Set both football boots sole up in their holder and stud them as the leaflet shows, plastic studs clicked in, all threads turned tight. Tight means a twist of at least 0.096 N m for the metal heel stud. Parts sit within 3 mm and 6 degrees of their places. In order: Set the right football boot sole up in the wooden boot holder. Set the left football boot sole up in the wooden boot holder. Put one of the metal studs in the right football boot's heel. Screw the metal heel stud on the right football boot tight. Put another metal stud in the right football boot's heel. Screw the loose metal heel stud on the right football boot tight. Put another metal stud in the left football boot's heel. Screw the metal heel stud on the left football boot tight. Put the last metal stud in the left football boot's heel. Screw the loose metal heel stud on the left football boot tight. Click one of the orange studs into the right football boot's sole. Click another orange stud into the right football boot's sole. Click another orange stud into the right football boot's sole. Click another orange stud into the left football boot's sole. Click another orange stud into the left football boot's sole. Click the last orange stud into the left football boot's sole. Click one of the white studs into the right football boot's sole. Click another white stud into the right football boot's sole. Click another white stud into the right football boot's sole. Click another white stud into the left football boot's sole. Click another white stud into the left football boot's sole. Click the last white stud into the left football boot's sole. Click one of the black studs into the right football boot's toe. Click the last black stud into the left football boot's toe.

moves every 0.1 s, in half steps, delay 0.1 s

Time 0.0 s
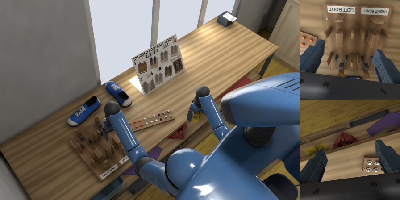C552 R584857495500600500417500445094e614813422 L464834447500600500417500445094e506799382

hold
R511502506502502500500 L507496505505502497500
R528506518506508501500 L520490515509506493500
R548510531510514503500 L534484527516510488500
R566516544512518504500 L549478539521512483500
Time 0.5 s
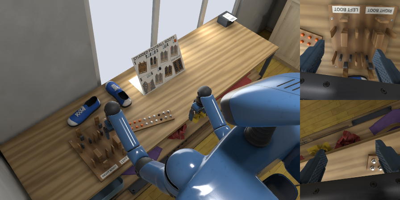C552 R588858497499600503415501448094e615813422 L467833449504600505415506447094e506799382

R577518552514520504500 L556474547523514479500
R583518555516522504500 L560470549526514477500
R585520555518524505500 L560470547526512475500
R583520555518524505500 L558470545526512475500
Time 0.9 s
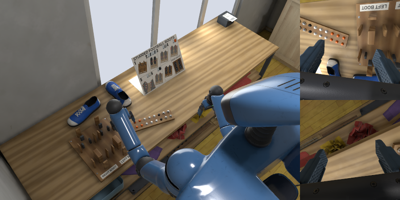C552 R605862509497599514407502463094e620813422 L480827459521595522413528459094e507799383

R583518557516522504500 L558470547526512475500
R585518557516522502500 L560468547526510474500
R587518557518524503500 L560468547526510474500
R587518555518524505500 L558468545524508473500
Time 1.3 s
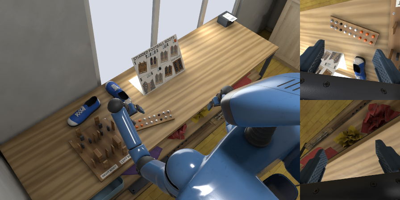C552 R624867521497596526402503480094e624812426 L493820470541584537418551475094e507799383

R583516555516522504500 L558466545524508471500
R577516552516522504500 L558466545524508471500
R565512542514518502500 L556468545522506471500
R546508529510512501500 L554468542520504473500
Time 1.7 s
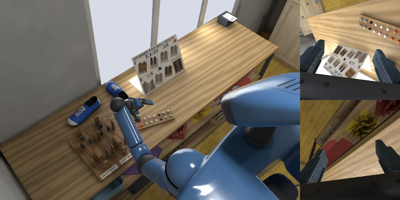C552 R642871533499593537400500497094e630810431 L506813480560565547430571490094e508798385

R526502518506508501500 L546472533518504476500
R509500507 L531480523515504482500
L516488513
L506494503503500496500
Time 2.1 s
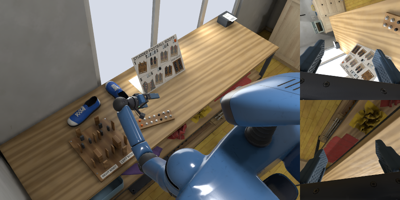C552 R647872536500591540400500502094e632809434 L515808487570549552442582501094e509797387

hold
hold
hold
B501500502
L500500500 B504501506
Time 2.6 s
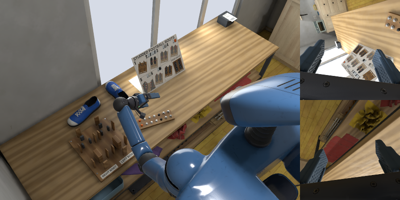C552 R647871536501591541400500502094e632809434 L515807487571548552443582502094e509797387

B508502512
R498500500 B513503519
B517504525
B520504530
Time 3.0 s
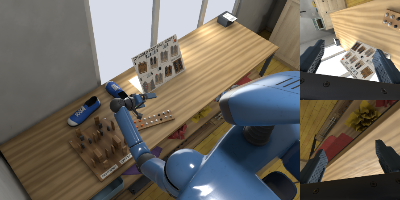C552 R638871540499591541400500498094e626809438 L508807486569548555443582500094e505797386

B523505536
B526506540
B528507543
B530508547
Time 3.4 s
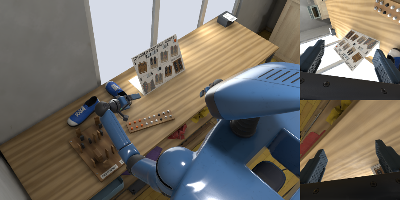C552 R609872551495591540401500487094e609809448 L486807484562548562443582493094e494797384

B532508549
B533508551
B533508552
B533509552
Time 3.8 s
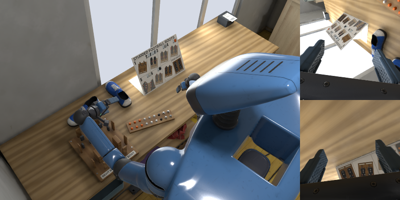C552 R567872561489591539404500473094e583809459 L456807476552548570445582485094e479797378

B533508551
B532508549
B531508547
B529507544
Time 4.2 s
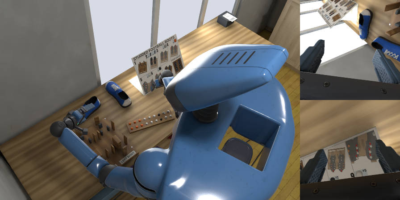C552 R523872564483591537409500458094e554809466 L426808463541548578448582476094e465797370

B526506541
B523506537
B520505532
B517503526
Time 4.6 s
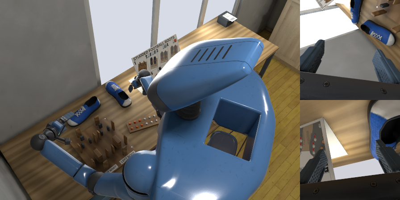C552 R486872562478591534416500446094e530809468 L403808449530548582452582470094e454797362

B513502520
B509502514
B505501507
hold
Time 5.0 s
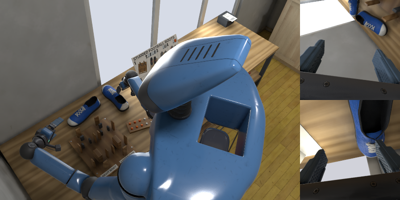C552 R468872559476591533419500441094e518809469 L393808440525548584454582467094e449797357

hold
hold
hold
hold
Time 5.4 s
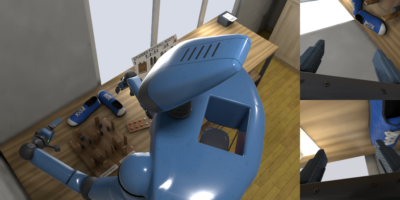C552 R468872559476591533419500441094e518809469 L393807440525548584454582467094e449797357

hold
R490500484498498498500
R483500467495496495500
R473500448491494493500
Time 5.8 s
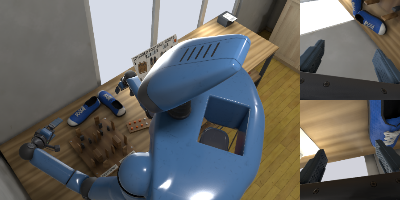C552 R467872558476592532420500440094e517809468 L393808440525548584454582467094e449797357

R467500433489492490500
R464502428487492490500
R463502434487492492500
R471502451491494493500
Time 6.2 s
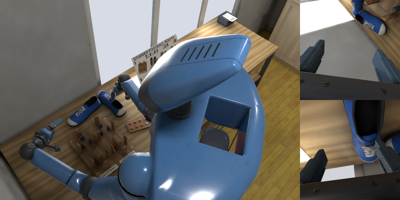C552 R460872544481595524423501436094e515810464 L393807440525548584454582467094e449797357

R483500467495496495500
R492498485
R499500496498498500500
hold
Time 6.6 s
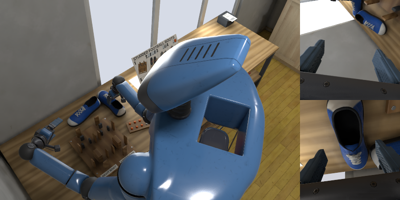C552 R455872536484597519425500434094e514810462 L393808440525548584454582467094e449797357

hold
R500518500 L502496500503502494500
R500540500 L506490503508506487500
R500552500 L509486505511510481500
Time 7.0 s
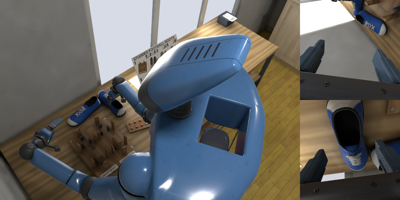C552 R455874536484597518426500433094e513810463 L393807440526547584455583468094e448797357

R500554500 L509482505513512478500
R502554500 L512478504516512474500
R502552498 L512478504516512472500
R500544498 L512478504516512474500
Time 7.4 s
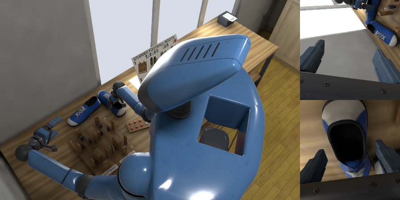C552 R455886536484597518426500433094e512809464 L395803441540533586468592480094e444794358

R500538500 L510480503516512476500
R500532500 L508484503511510481500
R500526500 L506488503508506487500
R500514500
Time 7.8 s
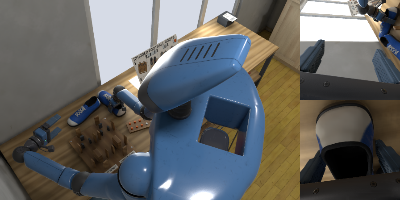C552 R455895536484597518426500433094e510807467 L397799442552515584484598492094e440789360

hold
hold
R502498498500500500460
R502500500500500500460
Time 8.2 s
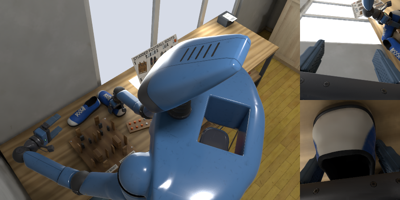C552 R455897536484597518426500433094e509807468 L398799442553512584486599494094e440789360

R500500500500500500460
hold
R500500500500500500460
R500500500500500500490
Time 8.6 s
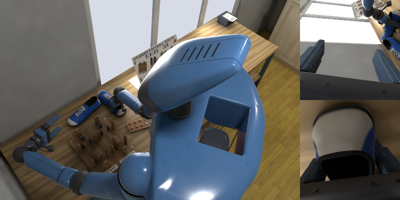C552 R455897536484597518426500433082e509807468 L398799442553512584486599494094e440789360

R500496500500500500490
R500478500500500500490
R500454500
R500434500
R500416500
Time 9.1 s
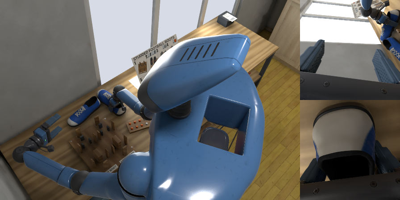C552 R455892536484597518426500433082e511808466 L398799442553512584486599494094e440789360

R500402498
R499396496498500502500
R490400482493500509500
R483410465486498516500
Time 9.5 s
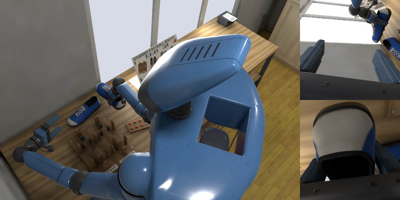C552 R455872535484597517426499433082e514810462 L398799442553512584486599494094e439789360

R477432450479496521500
R472448441474496525500
R473454437474496526500
R471456437474496526500
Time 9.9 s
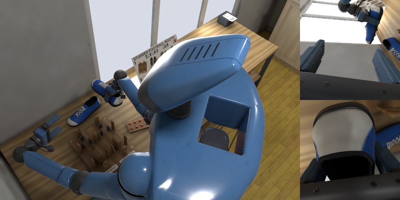C552 R451856525469595503429479433082e516811460 L398799442553512584486599494094e440789360

R471458437472496526500
R471456437472496526500
R473454437474496528500
R473454437474496528500
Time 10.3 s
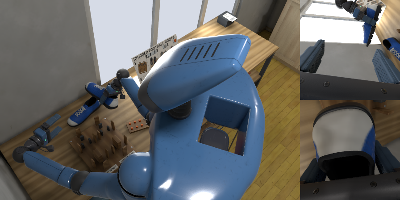C552 R444847512452586483437453438082e518812458 L398799442553512584486599494094e440789360

R473452437474496526500
R472452439472496526500
R474452440472496528500
R474450440474496528500
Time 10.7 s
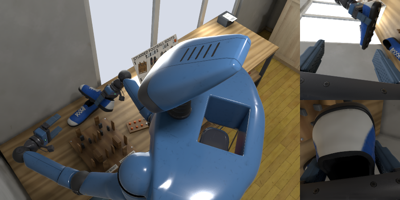C552 R438837498437570466451430448082e521814455 L398799442553512584486599494094e440789360

R474452440474496526500
R474452440474496526500
R476450440474496526500
R478450440474496526500
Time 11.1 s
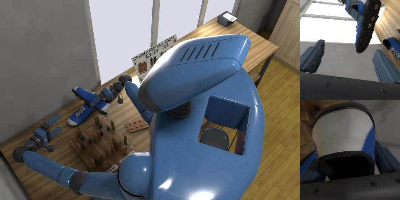C552 R432827485426547452468413463082e523815450 L398799442553512584486599494094e440789360

R478450442474496528500
R478452442474496526500
R478450444474496526500
R480450444474496526500
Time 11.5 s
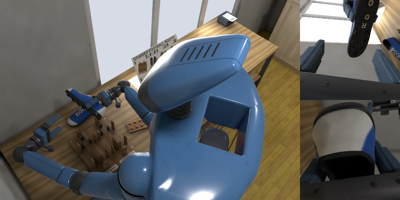C552 R427816472421521442488403481082e525816446 L398799442553512584486599494094e440789360

R482454447476496525500
R483456449476496523500
R487466462481496519500
R492476475488498514500
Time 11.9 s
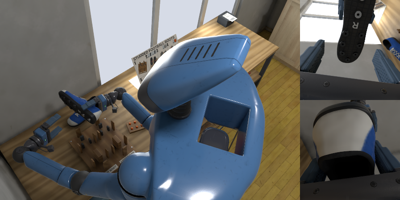C552 R422806460421494438507400500082e527816442 L398799442553512584486599494094e440789360

R496486487
hold
hold
hold
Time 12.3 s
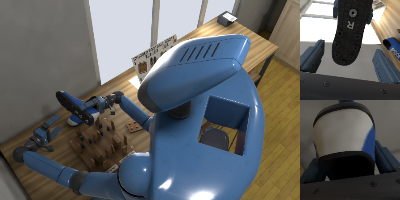C552 R421802456422486438513401506082e527816441 L398799442553512584486599494094e440789360

hold
L502498498
hold
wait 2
L512502516
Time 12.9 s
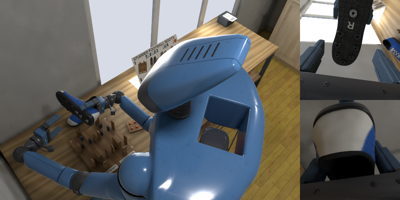C552 R421802456422486438513401506082e527816441 L398799442553512584486599494094e440789360

L525504534
L537506548
L544508557
L541508554
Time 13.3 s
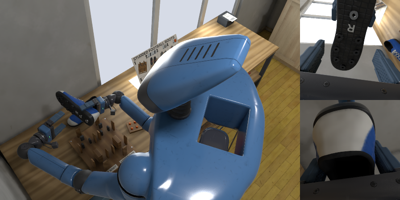C552 R421802456422487438513401506082e527816441 L403800449553512584486599494094e443790362

L534504545
L527504534
L522504528
L519504523
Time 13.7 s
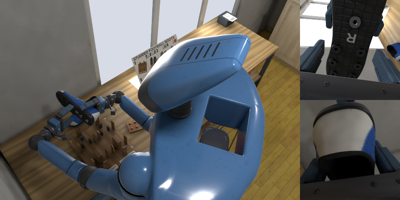C552 R421802456422486438513401506082e527816441 L410801459553512584486599494094e447792367

L517502521
L517502521
L515502518
L509502509
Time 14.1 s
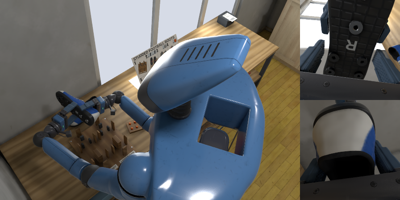C552 R421802456422486438513401506082e527816441 L414802464553512584486599494094e449792369

L502500502
hold
L500498498502500500460
L500498498502500500460
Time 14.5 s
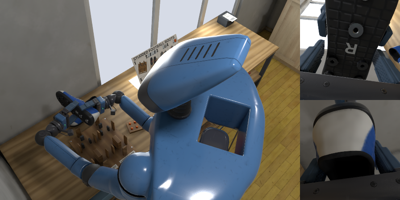C552 R421802456422486438513401506082e527816441 L415802466553512584486599494094e449792369

L502498500500500500460
L502498500
L500500500500500500460
L500500498500500500490
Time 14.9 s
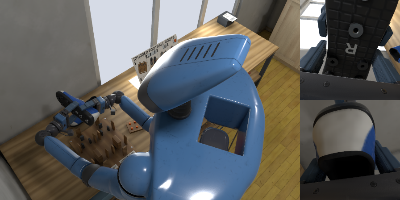C552 R421802456422486438513401506082e527816441 L415802466553512584486599495087e449792369

L500498498500500500490
L500498498500500500490
hold
hold
L502500500
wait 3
R502498500500500502512
hold
hold
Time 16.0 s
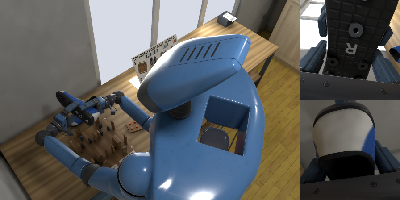C552 R421803456423486438513401506082e527816441 L415802466553512584486599495087e449792369

hold
R500500498
hold
R507502507
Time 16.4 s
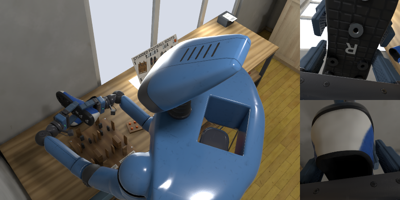C552 R421802456423486438513401506094e527816441 L415802466553512584486599494087e449792369

R521504525
R536506546
R551510566
R553512577501502496500
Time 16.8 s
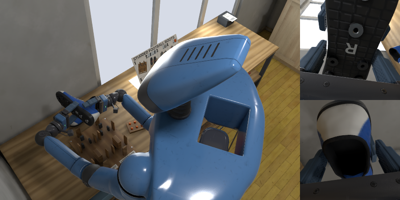C552 R425803462423486438513401506094e528816442 L415802466553512584486599495087e449792369

R547512582501504490500
R528510571500508484500 L502502498498500502500
R501508551500514476500 L505512497493500507500
R483506536498518469500 L507524493486502512500
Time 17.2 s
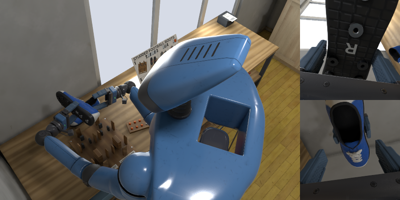C552 R435806479419492441507400505094e527816447 L416803466553513584486599494087e449792369

R477504533499518467500 L510532489479502517500
R479504533501518468500 L512538488477502521500
R481506536501518468500 L514542488475502521500
R480506538499518467500 L514544488472502522500
